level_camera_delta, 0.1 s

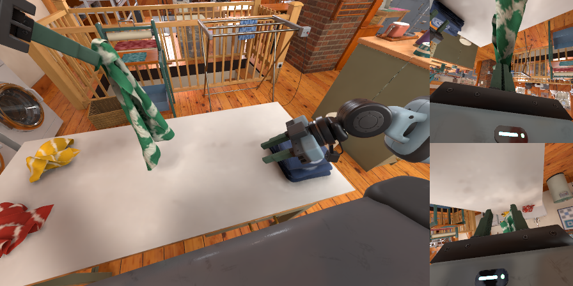R 148 343 254, -73 68 7, -11 -1 -99, 40. L -201 92 257, 37 70 61, -84 -4 55, 3. Base. Head -15 50. Camera 1315, 0 77 64, 100 0 0

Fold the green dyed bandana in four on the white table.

R500500500 L500500500500500500503 B500526500
